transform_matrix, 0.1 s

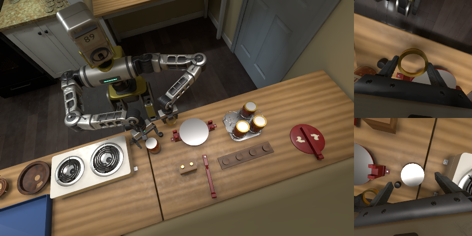R 450 135 153, 25 8 -97, 49 -87 5, 110. L 315 276 72, 0 0 -100, -17 99 0, 73. Base. Camera 795 304 1030, -45 1 -89, 21 97 -9
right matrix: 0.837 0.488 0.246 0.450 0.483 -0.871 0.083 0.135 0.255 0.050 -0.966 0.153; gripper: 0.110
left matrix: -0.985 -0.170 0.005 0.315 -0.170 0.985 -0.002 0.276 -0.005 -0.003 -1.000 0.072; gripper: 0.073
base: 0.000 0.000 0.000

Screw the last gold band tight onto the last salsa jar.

right matrix: 0.767 0.443 0.464 0.433 0.419 -0.894 0.161 0.129 0.486 0.071 -0.871 0.143
left matrix: -0.911 -0.411 0.005 0.321 -0.411 0.911 0.000 0.271 -0.005 -0.003 -1.000 0.120; gripper: 0.060
